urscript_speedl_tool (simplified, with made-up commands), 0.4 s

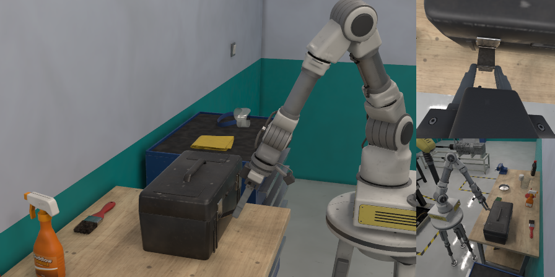R 85 616 1309, -39 91 12, 28 0 96, 34. Camera 742, 0 30 95, 100 0 0

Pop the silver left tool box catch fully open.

speedl(in_tool([-0.029, 0.000, 0.043, 0.00, 0.00, 0.00]), a=5)
rq_move(255)
